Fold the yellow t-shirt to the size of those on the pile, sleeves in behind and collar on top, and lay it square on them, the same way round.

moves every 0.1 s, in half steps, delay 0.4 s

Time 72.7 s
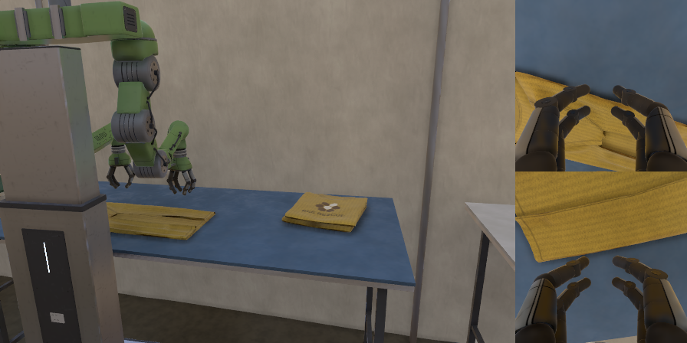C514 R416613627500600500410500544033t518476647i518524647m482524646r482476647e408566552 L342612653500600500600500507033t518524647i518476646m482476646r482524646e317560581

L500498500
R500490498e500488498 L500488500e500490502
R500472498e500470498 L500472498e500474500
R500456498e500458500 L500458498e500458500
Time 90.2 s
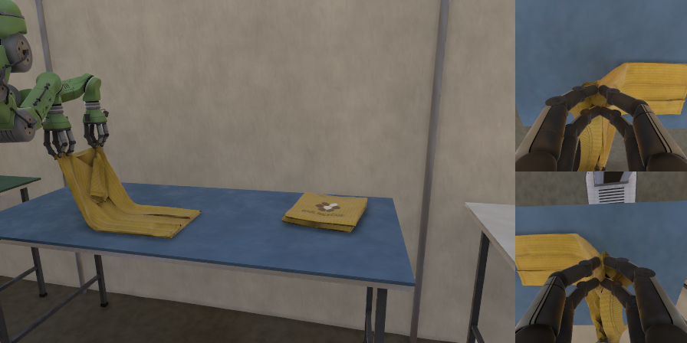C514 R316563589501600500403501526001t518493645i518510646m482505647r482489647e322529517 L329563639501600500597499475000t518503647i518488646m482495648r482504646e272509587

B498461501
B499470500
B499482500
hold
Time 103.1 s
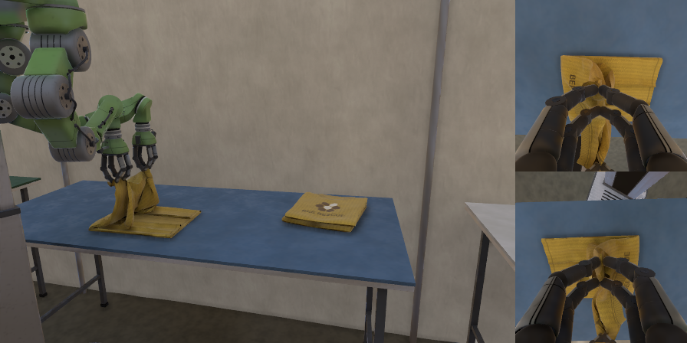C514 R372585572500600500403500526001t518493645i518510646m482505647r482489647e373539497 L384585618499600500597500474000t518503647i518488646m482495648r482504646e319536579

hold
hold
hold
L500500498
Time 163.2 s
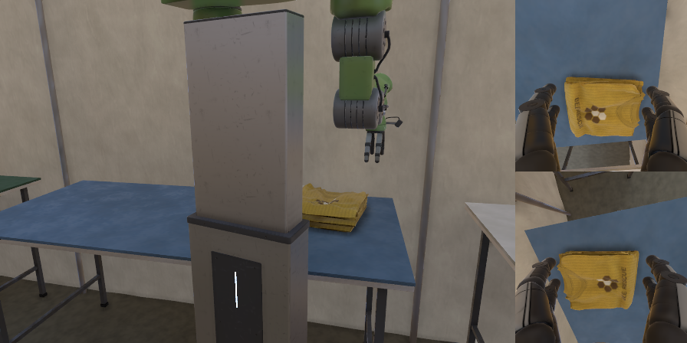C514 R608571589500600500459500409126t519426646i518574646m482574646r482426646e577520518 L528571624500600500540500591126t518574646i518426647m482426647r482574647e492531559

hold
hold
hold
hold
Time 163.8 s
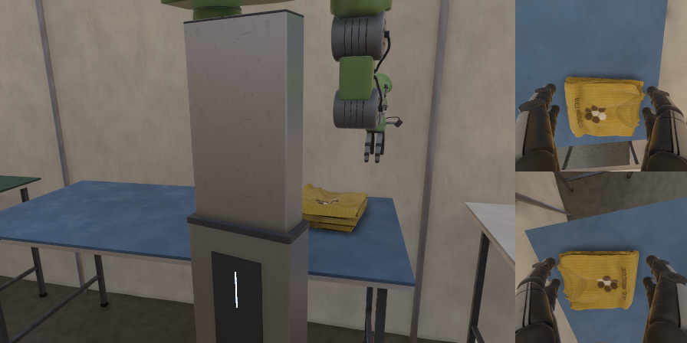C514 R608571589500600500459500409126t519426646i518574646m482574646r482426646e577520518 L528571624500600500540500591126t518574646i518426647m482426647r482574647e492531559

done
